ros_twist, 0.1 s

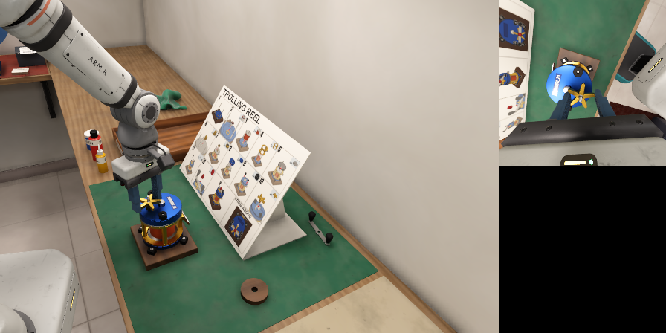R 320 263 944, 0 0 -100, -78 -62 0, 45. Base. Camera 365 -365 1450, 23 80 -55, 97 -23 7

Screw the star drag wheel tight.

twist: {linear: {x: 0.000, y: 0.008, z: 0.000}, angular: {x: 0.00, y: 0.00, z: -2.08}}
gripper: {position: 0.035}
cmd_vel: {linear: {x: 0.000, y: 0.000}, angular: {z: 0.00}}
